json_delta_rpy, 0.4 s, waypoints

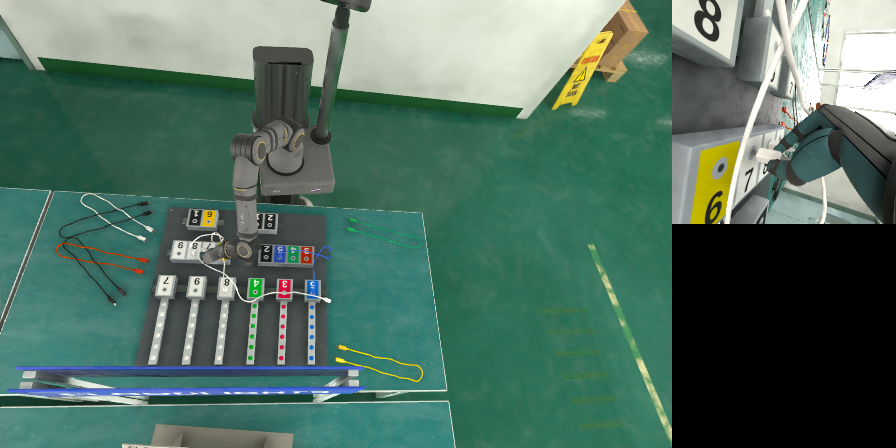R 403 -305 67, -59 -34 -73, 47 -88 3, 2, tips 11 28 104, 13 48 105, 6 37 53. Base. Camera 973 -115 1366, -44 20 -88, 14 98 15

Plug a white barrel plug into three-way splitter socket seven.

{"arm": {"position": {"x": -1.4, "y": 1.3, "z": -3.4}, "rotation": {"roll": 0.1, "pitch": 0.4, "yaw": 10.4}, "grip": 0.00, "thumb": {"thumb_x": 3.2, "thumb_y": 15.2, "thumb_z": -5.0}, "index": {"index_x": 3.0, "index_y": -18.0, "index_z": -8.0}, "middle": {"middle_x": 0.0, "middle_y": 0.1, "middle_z": 0.0}}, "base": {"forward": 0.0, "left": 0.1, "turn_left": 0.0}}
